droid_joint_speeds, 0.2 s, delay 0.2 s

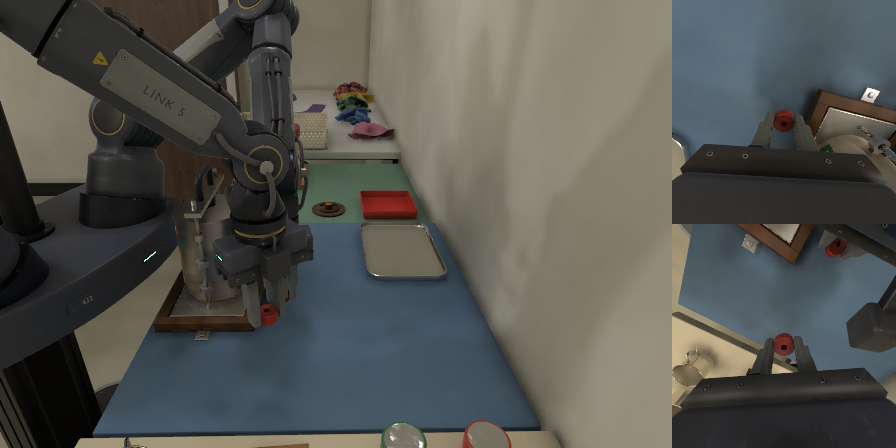R joints -18 46 6 96 -30 50 -102, 470 -48 128, 0 0 -100, 57 82 0, 28. L joints 5 51 23 110 -60 44 3, 420 99 48, 0 -1 -100, -87 -49 0, 29. Torso joints 491. Base. Camera 704 -469 502, -27 85 -45, 95 31 1

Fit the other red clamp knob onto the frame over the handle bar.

[0.16, -0.51, 0.45, 0.41, -0.06, 0.24, -1.11, 1.00, 0.12, -0.83, 0.00, 0.17, 0.72, 0.26, 0.96, 1.00, 0.000, 0.000, 0.000, 0.00]
